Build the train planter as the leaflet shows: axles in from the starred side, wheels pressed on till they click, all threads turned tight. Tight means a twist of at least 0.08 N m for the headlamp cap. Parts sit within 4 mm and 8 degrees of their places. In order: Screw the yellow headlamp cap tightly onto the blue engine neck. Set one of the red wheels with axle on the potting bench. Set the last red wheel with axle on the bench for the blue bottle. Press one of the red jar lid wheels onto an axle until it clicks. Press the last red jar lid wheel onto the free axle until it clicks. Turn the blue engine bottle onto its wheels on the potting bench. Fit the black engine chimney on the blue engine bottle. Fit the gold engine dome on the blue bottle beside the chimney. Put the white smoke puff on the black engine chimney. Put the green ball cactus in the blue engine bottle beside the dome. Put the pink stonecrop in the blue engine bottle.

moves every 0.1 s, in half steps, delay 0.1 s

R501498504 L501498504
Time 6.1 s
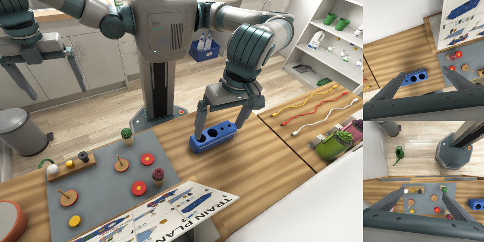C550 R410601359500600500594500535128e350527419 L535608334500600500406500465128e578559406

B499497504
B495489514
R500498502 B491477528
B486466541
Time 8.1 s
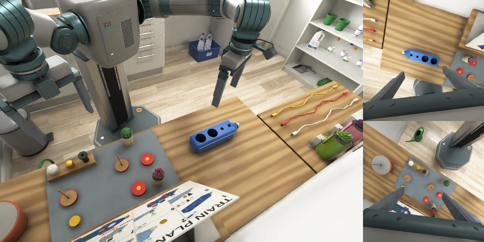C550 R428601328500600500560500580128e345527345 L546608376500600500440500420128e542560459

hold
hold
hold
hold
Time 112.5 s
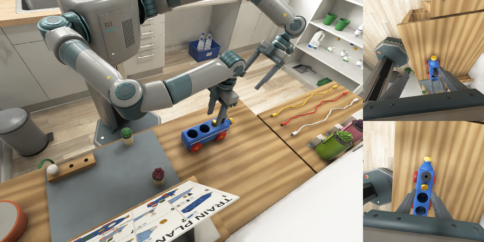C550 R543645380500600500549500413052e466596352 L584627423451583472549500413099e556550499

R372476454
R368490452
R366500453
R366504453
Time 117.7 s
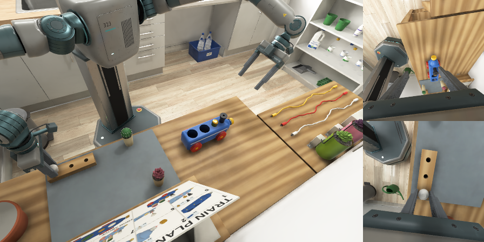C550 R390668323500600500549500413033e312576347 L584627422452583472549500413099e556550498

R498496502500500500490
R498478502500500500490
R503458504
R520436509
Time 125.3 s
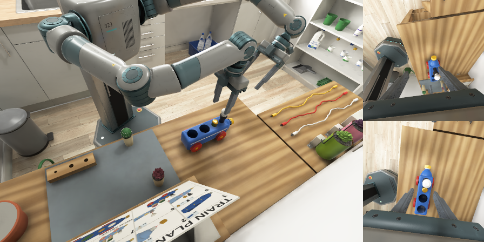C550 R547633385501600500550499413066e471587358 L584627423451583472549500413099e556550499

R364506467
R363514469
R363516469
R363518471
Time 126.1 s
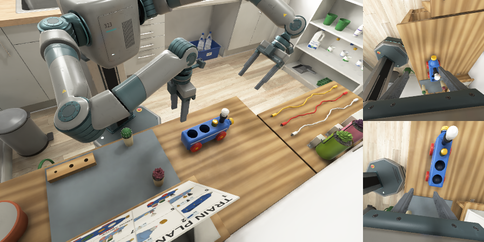C550 R502637375501600500550499413066e438596330 L584627422451583472549500413099e556550499

R365520471
R365520471
R365520471
R365522471
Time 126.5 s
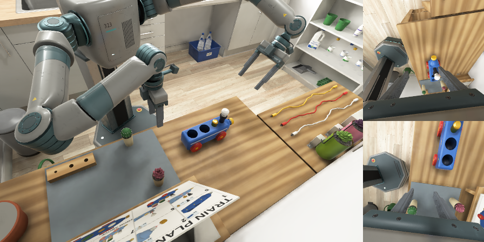C550 R480641369501600499549499413066e418599321 L584627422451583472549500413099e556550499

R371522472
R386522475
R407520482
R435518489
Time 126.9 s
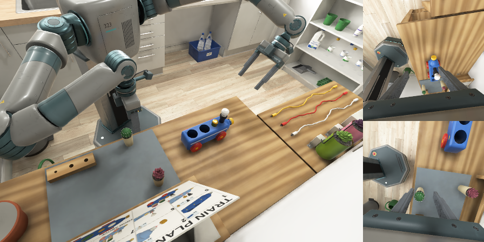C550 R459645364501600500549499413066e395600317 L584627422451583472549500413099e556550499

R460512493
R479510498
R490506500
R494502501
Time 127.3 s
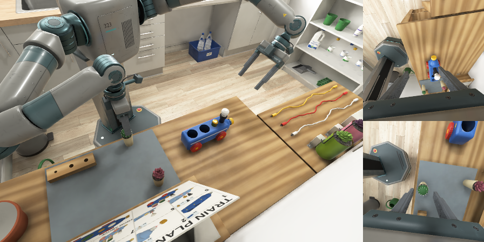C550 R452647363500600500549500413066e384601317 L584627422451583472549500413099e556551499

hold
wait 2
R498500502
R498512502
R498526502
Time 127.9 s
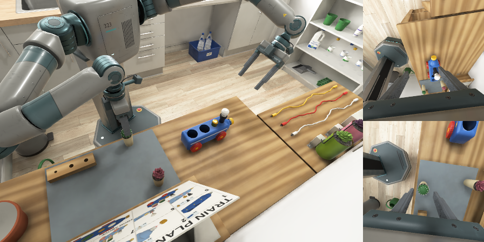C550 R452648363500600500549500413066e384601317 L584627422452583472549500413099e556550499

R498542502
R498550502
R498554502
R498554502
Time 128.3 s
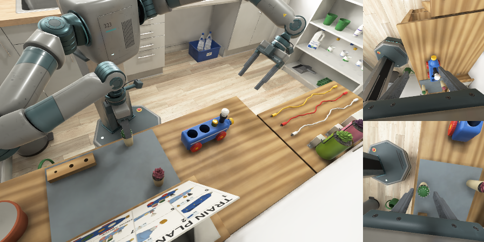C550 R452654363500600500549500413066e383605317 L584627422452583472549500413099e556550499

R500546502
R500534502
R500522502
R498512502
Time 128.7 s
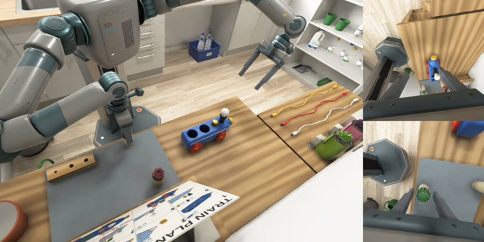C550 R452662363500600500549500413066e381609318 L584627422452583472549500413099e556550499

hold
hold
hold
R498498500500500500473
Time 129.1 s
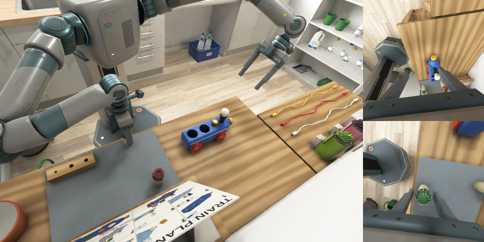C550 R452664363500600500549500413066e381610318 L584627422452583472549500413099e556550499

hold
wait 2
R500496502
R500480502500500500492
R505460503
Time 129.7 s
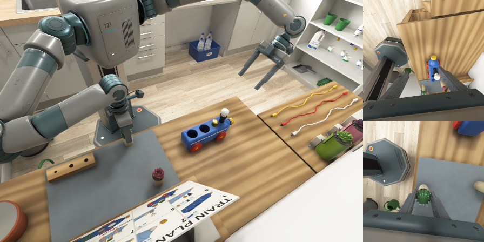C550 R452664363500600500549500413044e381610318 L584627422452583472549500413099e556550499

R523436504
R546418508500500500504
R575418513
R598426517
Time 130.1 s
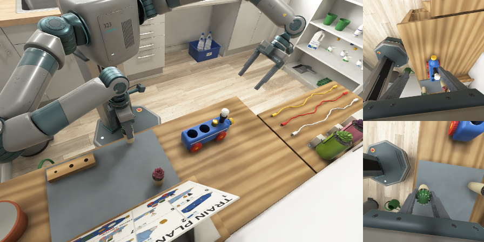C550 R455655363500600500549500413043e386606318 L584627422452583472549500413099e556550499

R613444519
R623456519
R625466520
R627472520
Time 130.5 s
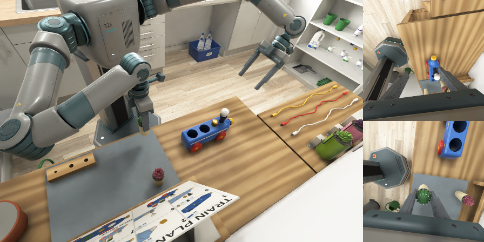C550 R473645366499600501549501413044e407603319 L584627422452583472549500413099e556550499

R629478520
R631482519
R631484519
R631484519
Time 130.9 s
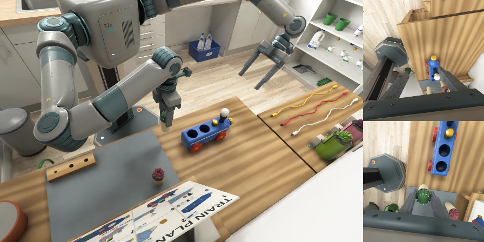C550 R496641369499600501549501413044e428600326 L584627422452583472549500413099e556550499

R629488518
R627492518
R617498516
R602506514
